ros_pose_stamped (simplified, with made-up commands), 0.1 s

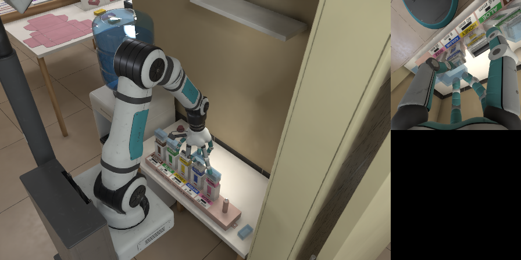R 450 91 209, 1 -7 -100, 100 4 0, 28, tips 0 -21 147, 89 -29 145, 12 18 146, -12 19 147, -95 -31 143. Base. Camera -191 -551 1185, 51 53 -68, 74 -68 3
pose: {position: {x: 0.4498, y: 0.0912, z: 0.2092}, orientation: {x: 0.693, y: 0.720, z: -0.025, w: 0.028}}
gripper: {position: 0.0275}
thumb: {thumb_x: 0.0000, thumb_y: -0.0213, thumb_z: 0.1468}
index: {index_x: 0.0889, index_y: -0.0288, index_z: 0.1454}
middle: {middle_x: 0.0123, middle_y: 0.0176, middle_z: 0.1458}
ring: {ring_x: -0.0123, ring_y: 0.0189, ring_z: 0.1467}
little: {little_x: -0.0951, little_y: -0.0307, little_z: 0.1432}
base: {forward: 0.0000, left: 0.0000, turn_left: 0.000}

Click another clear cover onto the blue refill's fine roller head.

pose: {position: {x: 0.4497, y: 0.0911, z: 0.2074}, orientation: {x: 0.699, y: 0.714, z: -0.029, w: 0.025}}
gripper: {position: 0.0130}
thumb: {thumb_x: 0.0000, thumb_y: 0.0057, thumb_z: 0.1300}
index: {index_x: 0.0888, index_y: -0.0286, index_z: 0.1454}
middle: {middle_x: 0.0052, middle_y: -0.0033, middle_z: 0.1338}
ring: {ring_x: -0.0031, ring_y: -0.0059, ring_z: 0.1317}
little: {little_x: -0.0994, little_y: -0.0330, little_z: 0.1404}
